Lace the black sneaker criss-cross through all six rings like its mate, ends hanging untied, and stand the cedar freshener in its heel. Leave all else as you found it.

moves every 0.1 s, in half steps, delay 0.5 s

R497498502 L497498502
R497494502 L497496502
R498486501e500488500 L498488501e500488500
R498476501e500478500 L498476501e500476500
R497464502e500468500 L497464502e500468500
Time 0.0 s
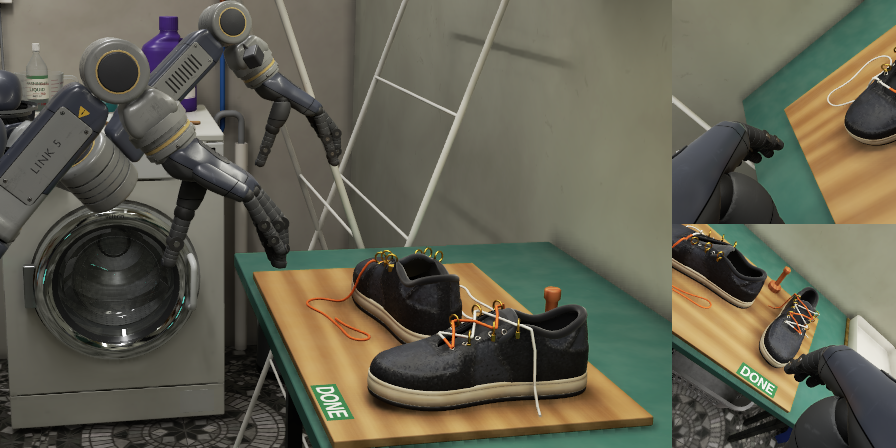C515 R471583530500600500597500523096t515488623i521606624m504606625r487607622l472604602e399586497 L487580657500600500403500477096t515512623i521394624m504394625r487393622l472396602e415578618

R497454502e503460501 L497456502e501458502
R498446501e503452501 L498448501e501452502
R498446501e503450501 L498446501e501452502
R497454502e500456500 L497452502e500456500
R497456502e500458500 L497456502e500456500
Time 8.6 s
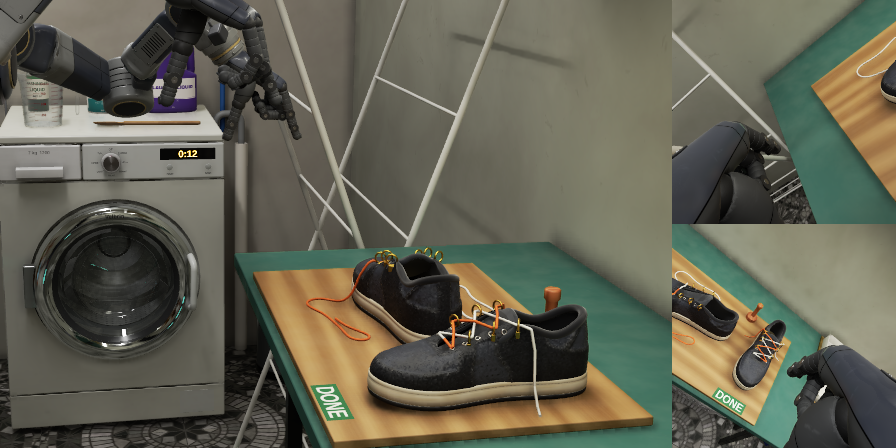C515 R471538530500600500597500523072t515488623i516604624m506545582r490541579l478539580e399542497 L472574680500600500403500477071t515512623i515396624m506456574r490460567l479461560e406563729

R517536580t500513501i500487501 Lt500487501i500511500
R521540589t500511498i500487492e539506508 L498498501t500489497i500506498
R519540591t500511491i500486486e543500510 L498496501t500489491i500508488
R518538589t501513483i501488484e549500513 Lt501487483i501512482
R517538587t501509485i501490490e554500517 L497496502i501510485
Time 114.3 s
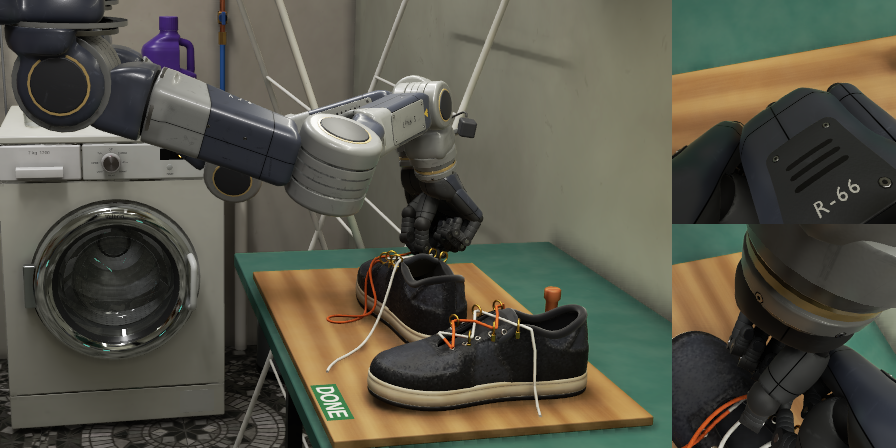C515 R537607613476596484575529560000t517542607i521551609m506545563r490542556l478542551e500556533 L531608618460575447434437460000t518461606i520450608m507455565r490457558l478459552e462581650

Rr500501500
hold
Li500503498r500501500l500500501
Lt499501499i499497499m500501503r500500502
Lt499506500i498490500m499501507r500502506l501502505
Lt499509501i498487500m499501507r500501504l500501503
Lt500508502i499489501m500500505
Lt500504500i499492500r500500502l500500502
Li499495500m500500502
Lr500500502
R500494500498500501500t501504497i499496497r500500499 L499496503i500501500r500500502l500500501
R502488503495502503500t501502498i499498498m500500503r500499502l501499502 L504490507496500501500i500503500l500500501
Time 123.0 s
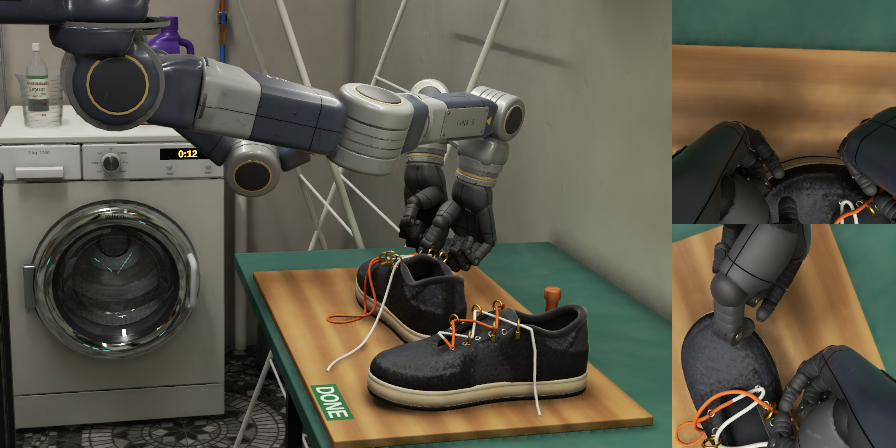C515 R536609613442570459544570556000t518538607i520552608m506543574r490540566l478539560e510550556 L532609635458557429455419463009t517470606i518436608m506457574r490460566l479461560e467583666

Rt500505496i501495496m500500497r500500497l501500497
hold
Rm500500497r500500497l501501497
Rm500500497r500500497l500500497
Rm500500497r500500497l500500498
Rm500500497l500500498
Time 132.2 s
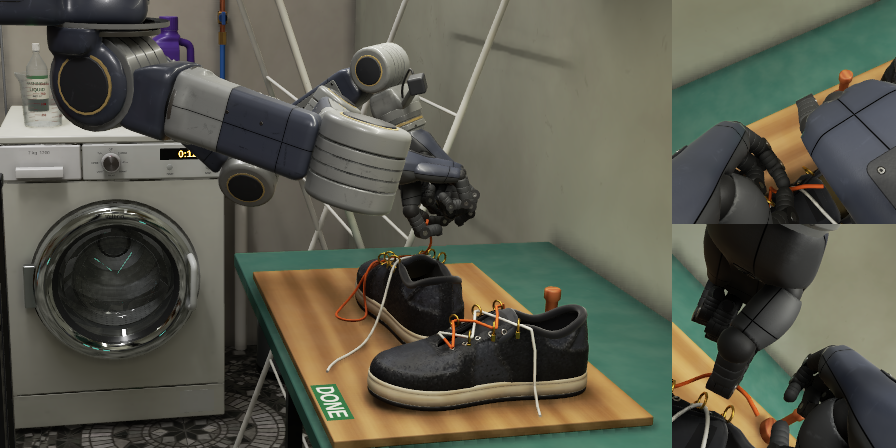C515 R537593593538593499589464526010t517529607i518565608m507543574r490541566l478539559e505555509 L532594609483593468404477485000t517461607i519449609m506455563r490459556l478458551e465587662

R496502501502502499500e499504503
Re502498499
hold
R497498499
hold
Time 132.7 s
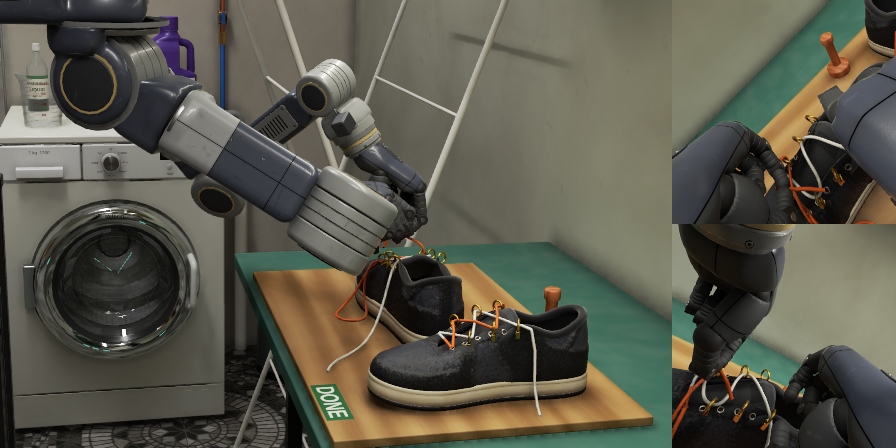C515 R519599595546588513589454499010t517529607i518565608m507543574r490541566l478539559e502570517 L523600616497600498400497503000t517461607i519449609m506455563r490457556l478458551e456592667

R496496501
hold
hold
hold
R500500500505490504500 L498504497497486502500
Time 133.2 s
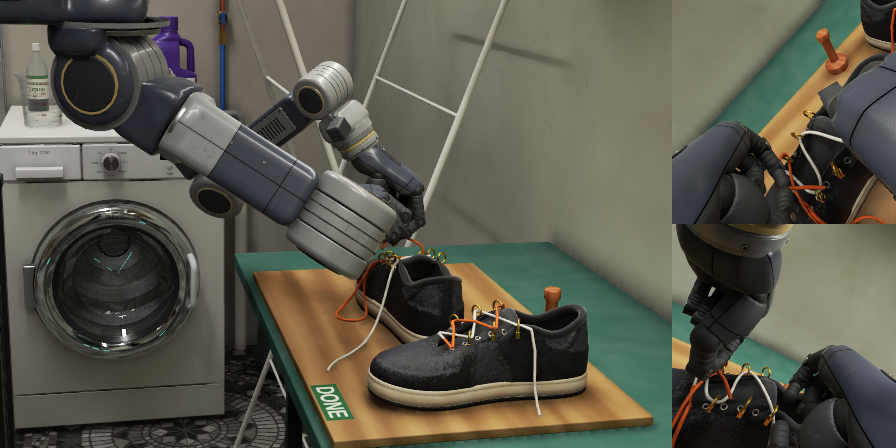C515 R519599595546588513589454498010t517529607i518565608m507543574r490541566l478539559e502569517 L523601616496600499400496504000t517461607i519449609m506455563r490457556l478458551e456592667

R500500500510480508500 L500508493492472506500
R501500497512478507500 L501508490490468507500
R501500497513480508500 L499508491492470506500
R499500498514488507500 L497508492493478504500
R498500501516498506500 L497506492497488502500
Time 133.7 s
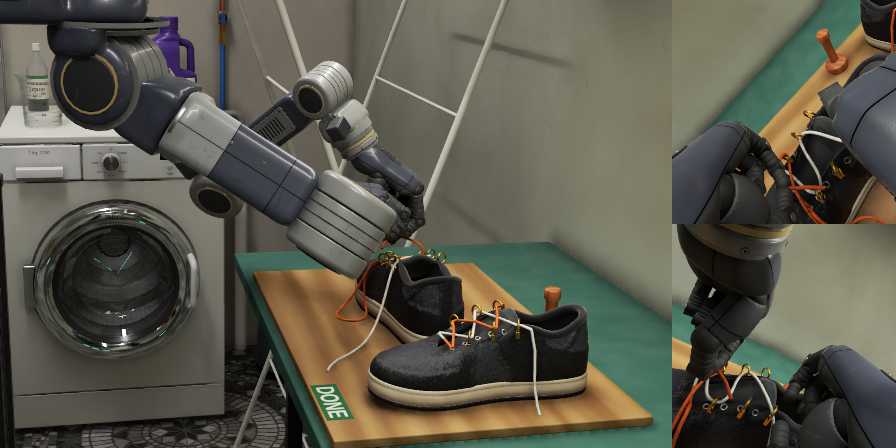C515 R519599595544588516589455500010t517529607i518565608m507543574r490541566l478539559e502569515 L523601616496600497400496499000t517461607i519449609m506455563r490457556l478458551e456592666

R497502502518506505500e486512486 L496504491
R498502501519510504500 L495504489499500498500
R498502501519514500500 L495504484497502495500
R497502502513516494500 L492504481493504490500e485510503
R496504505503514493500 L492506481483504489500
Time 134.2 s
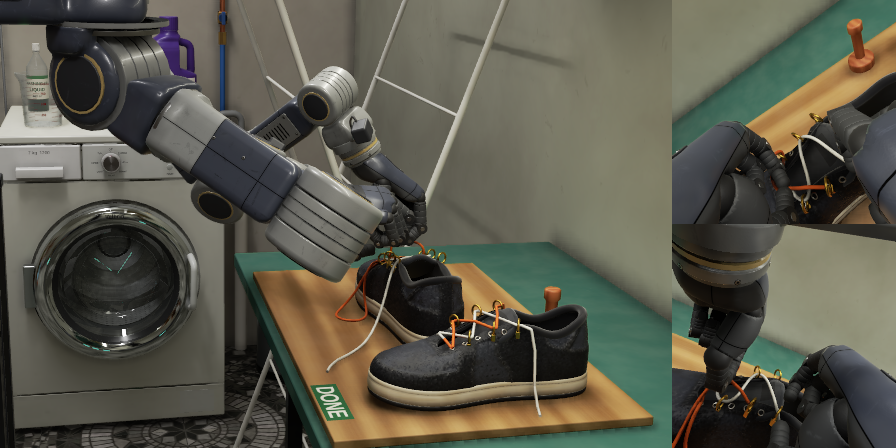C515 R519600596535588533592461507010t517529607i518565608m507543574r490541566l478539559e497566501 L523603613493599489403490477000t517461607i519449609m506455563r490457556l478458551e458593662

R497504507494512494500 L495506484473504492500
R499500503492508496500 L497504492480502494500
L499500498
hold
R497500499
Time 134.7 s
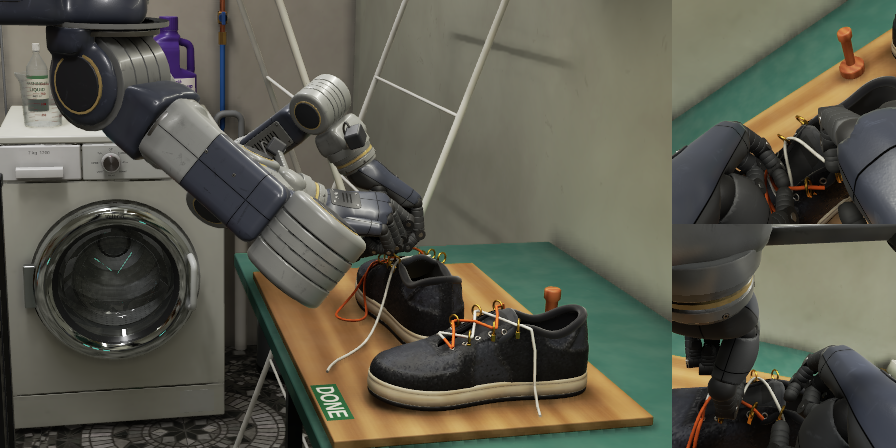C515 R519600596541583539591460491010t517529607i518565608m507543574r490541566l478539559e494573504 L522605608498598482402494479000t517461607i519449609m506455563r490457556l478458551e454596662

hold
hold
R499500503
L498500504
hold
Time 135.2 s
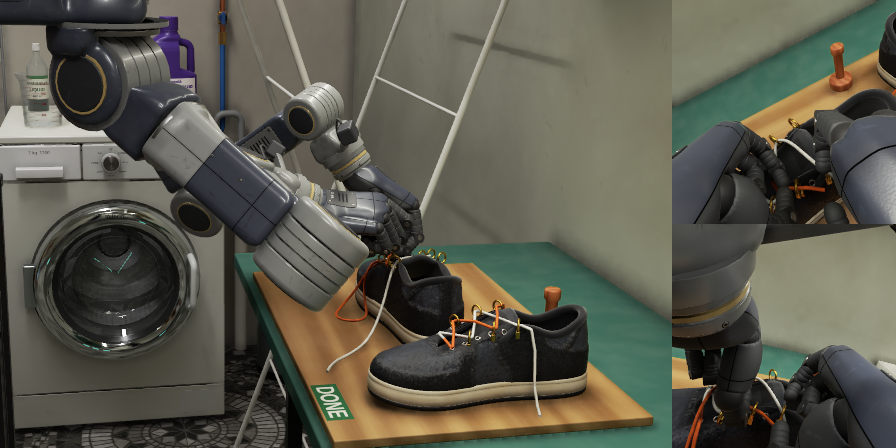C515 R519601596543583535590458489010t517529607i518565608m507543574r490541566l478539559e495575507 L522605606500596474402495481000t517461607i519449609m506455563r490457556l478458551e450599661

hold
hold
R502504506491506501500t500505500i500495500 L497498499
R503508512479512502500e519510557
R504510517477514501500i501495500e521508568 L498498501497500499500
R503512515478514503500t500502500i501495500 L497498502
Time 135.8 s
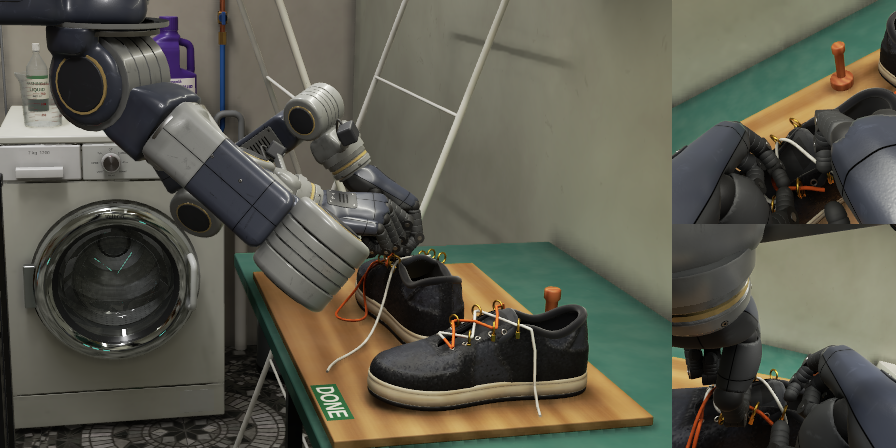C515 R520601597543583535590458489010t517529607i518565608m507543574r490541566l478539559e495575507 L522605607500596474402495481000t517461607i519449609m506455563r490457556l478458551e449599661

R505512511482512502500i501495500
R504510507488508500500t500502500i500495500
R501508502493504500500t500502500i500495500
R500502500t500503500i500496500
Rt500503500i500496500
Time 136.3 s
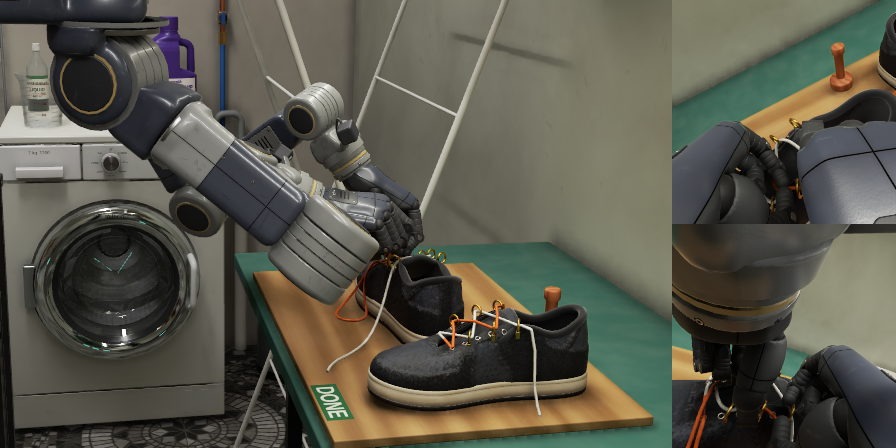C515 R521603599544588517590457487002t517534607i519559608m507543574r490541566l478539559e498577520 L522605607500596472402495481000t517461607i519449609m506455563r490457556l478458551e449599661

Rt500504500i501495499
Rt500505499i501495498
Rt500506499
Rt500503498i500497498
Rt501506496i501494496m500500498r500500498l501500498
Rt501509494i502491493m500500497r500500497
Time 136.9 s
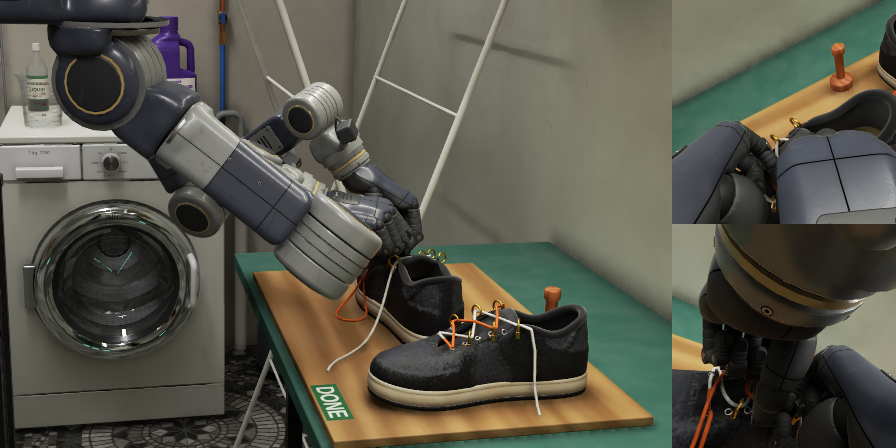C515 R522605600545589509589457486000t517538608i519551609m507543574r490541566l478539559e499578525 L522605607500596472402495481000t517461607i519449609m506455563r490457556l478458551e449599661

Rm500500497l501500497
Ri502491494m500500497r500500497
R499498498m500500497r500500497l500500498
Rm500500497r500500497l500500498
Rm500500497r500500497l500501498
R497500499m500500497l500501498
Rm500500497r500501497l500501498
Rm500500497l500501498 L500498500501510497500t501493495i501507494m500500501l500500501
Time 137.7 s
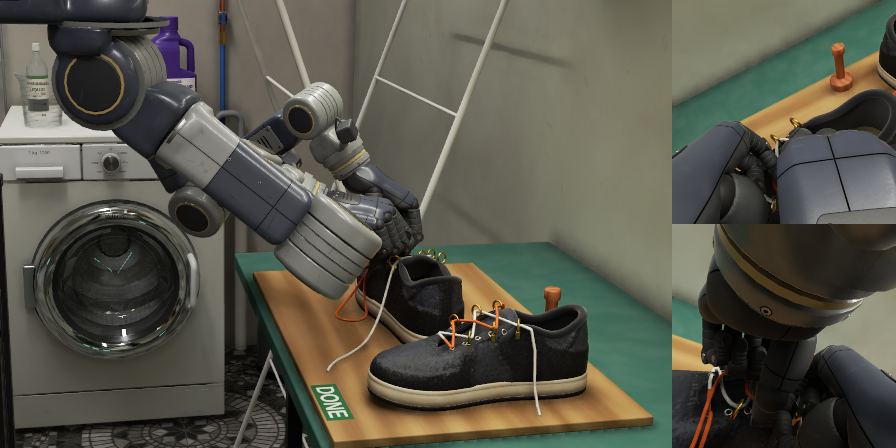C515 R522605600545589509589457486000t517539607i519551608m507544570r490540562l479539556e499578525 L522605607500596472402495481000t517461607i519449609m506455563r490457556l478458551e449599661

R497498499m500501498r500501498l500501498 L500498500500528493500t500499497i500499497m500501505r500502503l501502502
R497494499m500501498r500501498 L498492501499530491500t500506499i499490499m500501509r500502507l500501504
R496488498496500498500 L498482504t500509501i498488500m500499507r500501505l500502505
R495480489487498499500r499501499 L499478498495504503500t500509502i498489501m500499504r500501503
R498472475479490504500r499501499 L502474482487502513500t500505501i499495501m500500502r500500502l500500502
